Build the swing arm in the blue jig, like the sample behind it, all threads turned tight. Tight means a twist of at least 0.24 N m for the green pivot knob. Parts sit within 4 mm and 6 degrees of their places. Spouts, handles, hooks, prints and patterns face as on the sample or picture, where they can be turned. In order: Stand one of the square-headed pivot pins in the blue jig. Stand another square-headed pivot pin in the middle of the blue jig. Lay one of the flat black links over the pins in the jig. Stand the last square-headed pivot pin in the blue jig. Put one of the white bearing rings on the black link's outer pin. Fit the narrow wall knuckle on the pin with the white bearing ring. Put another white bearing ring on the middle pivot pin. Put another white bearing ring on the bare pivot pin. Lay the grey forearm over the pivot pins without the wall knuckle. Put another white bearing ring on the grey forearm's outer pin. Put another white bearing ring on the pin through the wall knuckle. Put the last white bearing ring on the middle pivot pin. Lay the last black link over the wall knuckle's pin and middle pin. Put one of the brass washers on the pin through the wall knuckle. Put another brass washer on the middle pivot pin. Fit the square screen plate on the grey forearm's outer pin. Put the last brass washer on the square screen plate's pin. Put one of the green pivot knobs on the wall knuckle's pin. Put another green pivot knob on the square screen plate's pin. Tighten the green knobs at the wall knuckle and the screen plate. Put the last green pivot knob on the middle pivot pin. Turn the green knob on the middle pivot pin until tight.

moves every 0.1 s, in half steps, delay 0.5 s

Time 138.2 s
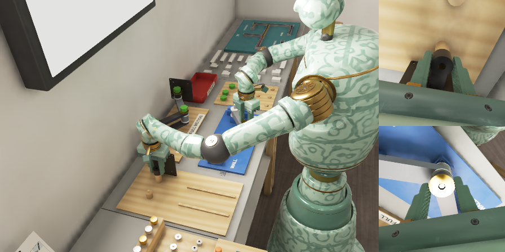C536 R541728566501600500558499418038e570685630 L450738510500600500407500536032e506676467

R501500499500500500514 L500486500
L501472501
L501458501
R503498500 L504450504
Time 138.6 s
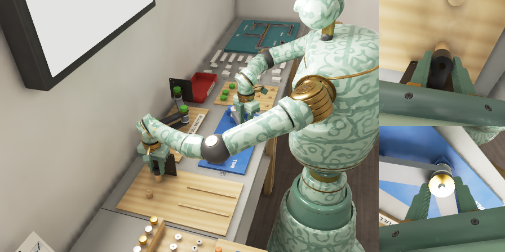C536 R541730566501600500558499418038e571687630 L450738510500600500407500536032e506676467

R501488501 L515448516
R501478504 L530450532500500500500
R502470514500498500500 L547452552499500501500
R506468530500494500500 L560452567
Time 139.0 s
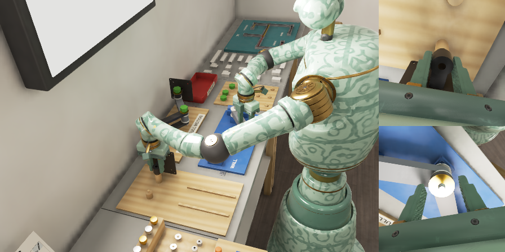C536 R541730566501600500558499418052e571687630 L450735510500600500407500536032e506675466

R511472558500490500500e528486548 L570456577499500501500
R516482584500486500500 L574458581
R520496600500484500500 L574462581500500500500
R518504604500484500500 L571466581501500501500
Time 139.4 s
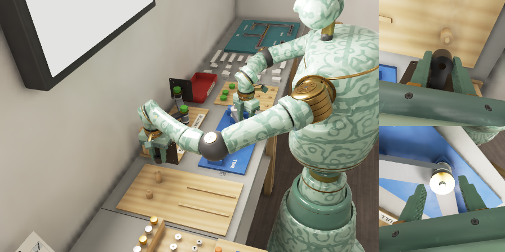C536 R541727566501600500558499418052e571685630 L453725515500600500407500535032e505671464

R520510605500486500500e585514558 L573468583500500503500
R520514605501486499500e588516549 L575468583
R520518605501484499500e587514539 L574472581499500501500
R518518604501484501500e585508535 L573474580
